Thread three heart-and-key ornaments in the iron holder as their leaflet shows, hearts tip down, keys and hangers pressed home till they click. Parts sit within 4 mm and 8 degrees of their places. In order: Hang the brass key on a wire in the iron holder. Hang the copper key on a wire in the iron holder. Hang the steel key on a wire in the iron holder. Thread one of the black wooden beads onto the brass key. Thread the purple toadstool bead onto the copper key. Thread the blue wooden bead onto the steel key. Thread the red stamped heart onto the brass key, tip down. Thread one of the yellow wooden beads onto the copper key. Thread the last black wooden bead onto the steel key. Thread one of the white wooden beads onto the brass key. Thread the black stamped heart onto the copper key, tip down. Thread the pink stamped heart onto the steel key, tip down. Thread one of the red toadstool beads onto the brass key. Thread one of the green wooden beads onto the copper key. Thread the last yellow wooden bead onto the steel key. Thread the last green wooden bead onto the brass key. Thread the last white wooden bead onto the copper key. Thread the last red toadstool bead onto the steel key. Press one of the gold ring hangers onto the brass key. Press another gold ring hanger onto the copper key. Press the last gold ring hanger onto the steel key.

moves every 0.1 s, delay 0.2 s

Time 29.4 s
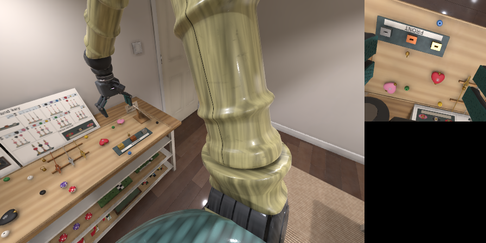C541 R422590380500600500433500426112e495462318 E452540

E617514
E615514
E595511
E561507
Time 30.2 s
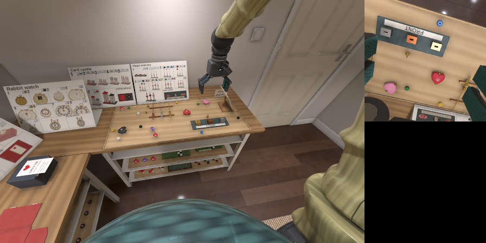C545 R539588393500600500401500487112e555460299 E492545

hold
hold
R498501501501503502460
R496502503503506505460
R492504505506511510460
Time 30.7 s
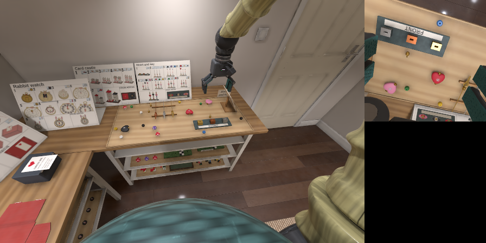C545 R541588393500600500401500489111e556460299 E493545

R488505508508515515460
R484506511509521518473
R481508513509525521500
R477509516509528522500
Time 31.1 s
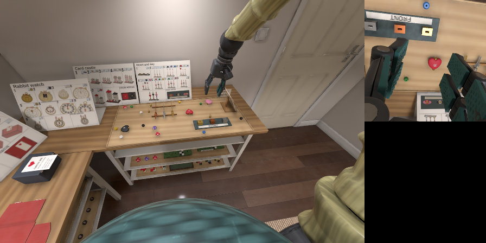C545 R537590396484598511402483507043e563460298 E493545

R476510517507530522500
R474511518505532521500
R472513520504534521500
R469515521502535521500
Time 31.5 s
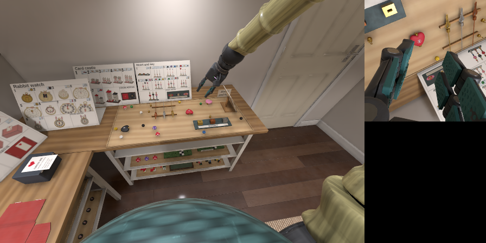C545 R525594404463585537428449546040e577465302 E493545

R469516522501536520500
R468518523499537518500
R466519524498538516500
R465520524497538514500
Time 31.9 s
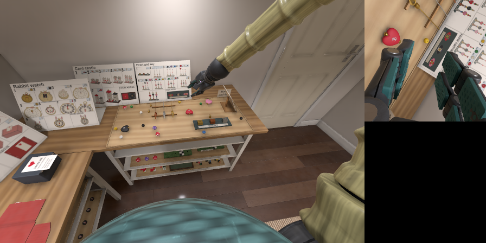C545 R512601414466575557478434572040e578473314 E493545

R466522522496538512500
R470521520496535509500
R473520517497531507500
R476518515497529505500e434511506
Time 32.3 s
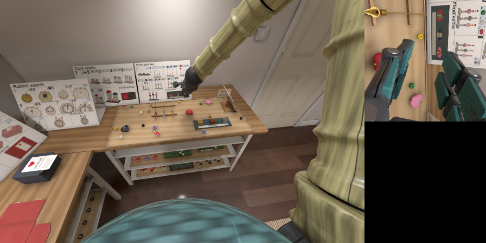C545 R500609423485574566526439574040e561477323 E493545

R481517513495527504500e461517513
R483516512494525503500e492524523
R485518512491526503500e506531531
R485520511487528505500e506537534
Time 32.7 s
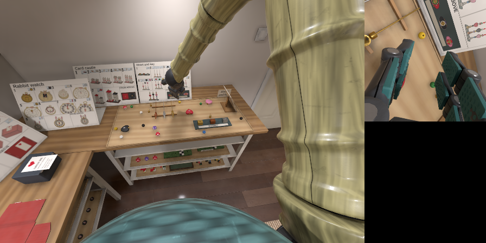C545 R491616430507577563559446560040e536483328 E493545

R484521509483527506500
R485521508481525508500
R489521507480523511500
R491521506479520513500
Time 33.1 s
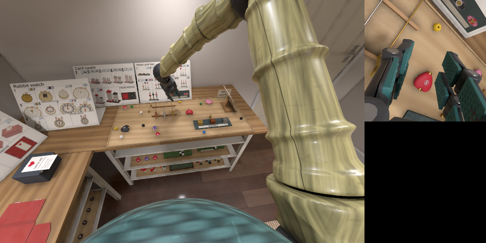C545 R484624434522590538584462540040e538499343 E493545

R493520504480517513500
R495519503483514513500
R496516502487510511500
R499513501492506507500
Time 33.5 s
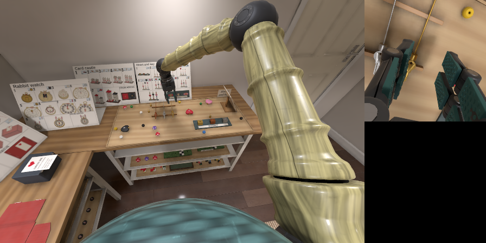C545 R479632436511599503597489521040e546519356 E493545

R500508500496503503500
hold
R499501500500500501500
hold
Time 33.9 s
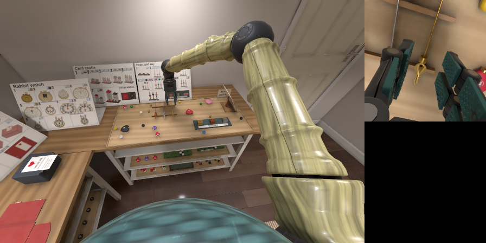C545 R478637436502600492599500513040e551530361 E493545

R500501500
hold
R500502499
R501507497
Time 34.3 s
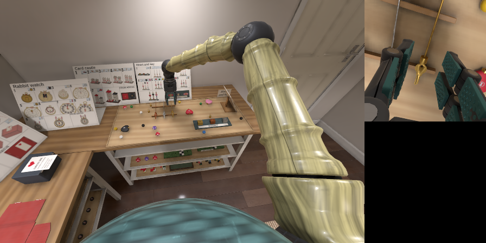C545 R478637436501600492599500514040e551530361 E493545

R501513496
R502522495
R502530494499500499500
R501530496
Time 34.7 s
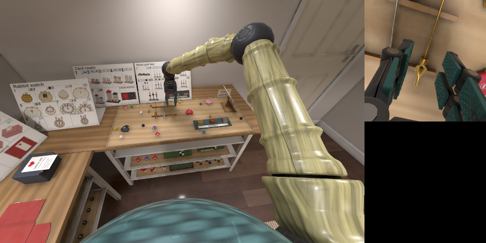C545 R479640435501600492599500514040e552531361 E493545

R500525499e495509503
R500517499
R500510500
hold
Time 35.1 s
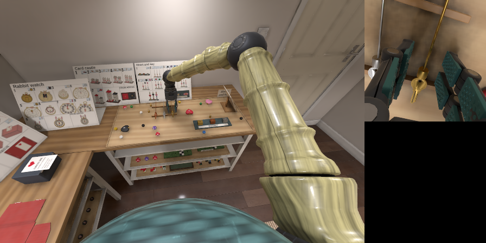C545 R479652434502600491599500514040e550537363 E493545

hold
R500501499
hold
hold
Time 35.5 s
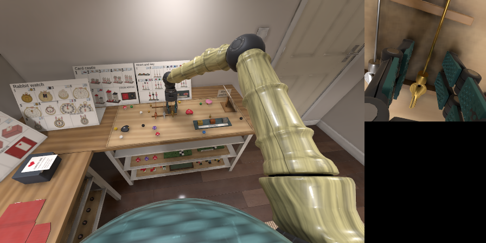C545 R479654434502600491599500514040e550538364 E493545

hold
R500501500
hold
hold
R500501500500500500460
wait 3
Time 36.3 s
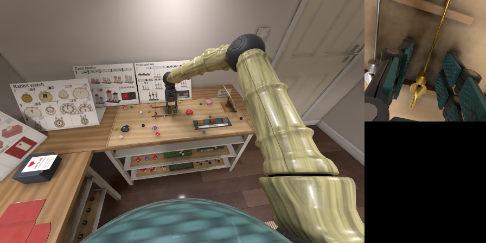C545 R479654434502600491599500514040e550538364 E493545

hold
hold
R500500499
R500494499
R500487500501500500500
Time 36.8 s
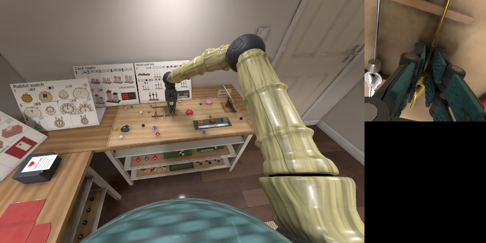C545 R479654434502600491599500514012e550538363 E493545

R501482499504500501500
R503477496508500501500
R508467490513500502500
R513458485517500503500
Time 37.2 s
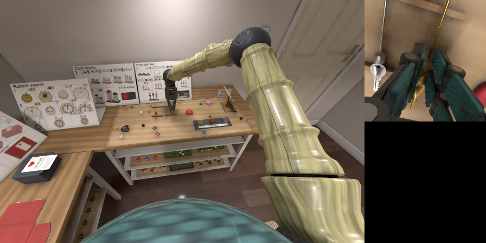C545 R480648433501600495599500513012e552534362 E493545

R521457481521501503500e534440467
R525461479522501503500e543450466
R525472479520500503500e537460469
R522482481518500502500e517462470
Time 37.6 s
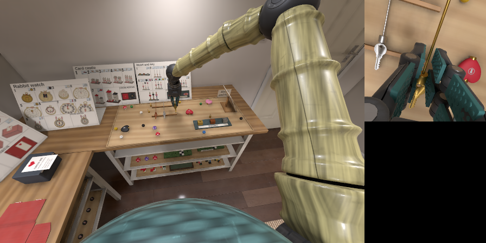C545 R487630427497597524599500512012e562511351 E493545

R520487482517501501500e498459469
R519490481516501501500e492463470
R520494481514500501500e505477479
R521499483513500502500e529497491
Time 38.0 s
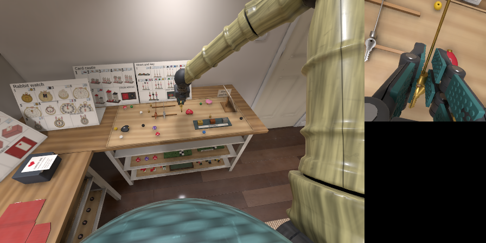C545 R497622418494587550599500512012e570493338 E493545

R521500486514500502500
R520500485515500502500
R522500480517501502500
R527503476520501502500
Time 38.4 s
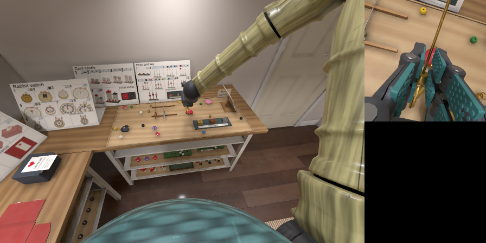C545 R506621410492574567599500512012e579490333 E493545

R530505475524500503500
R532508474527500503500e543544511
R529509475528500503500e535551515
R522509480527500503500e526554518
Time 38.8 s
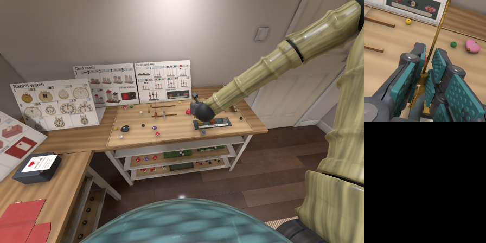C545 R518621400489550586599500512012e601503335 E493545

R515508488524501503500
R509506494517501502500
R503503499511501501500
hold
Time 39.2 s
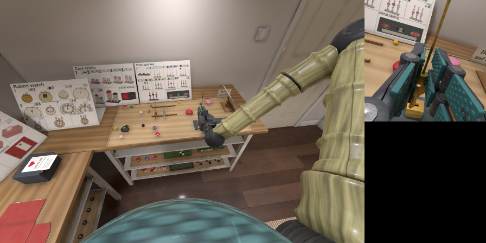C545 R526624392487516598599501513012e612525342 E493545

hold
R500502500
hold
hold
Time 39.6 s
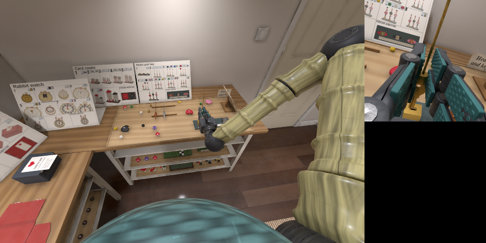C545 R527624392488509599599500512012e612530345 E493545

R501503504
R502506508
R502510510500499499500
R502512511
R501511508
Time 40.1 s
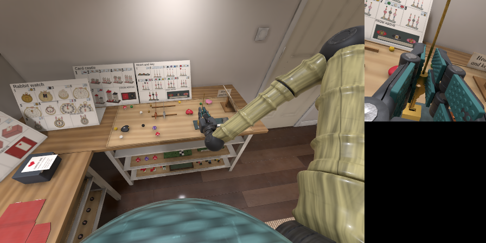C545 R527625394488509599599500512012e612530345 E493545

R501508503
R501506502
R500506502
R500506502
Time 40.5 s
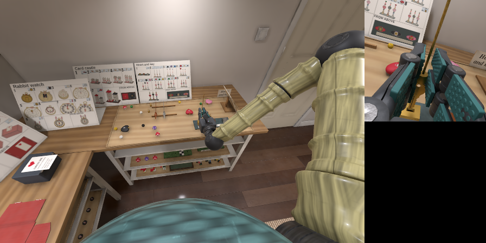C545 R528629397487509599599499513012e611533346 E493545

R500505502
R500505501
R499506500
Re496497501
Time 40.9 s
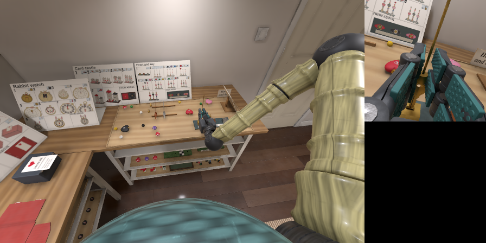C545 R528632398487509599599499513012e611535347 E493545

R500502500
hold
hold
R500506499
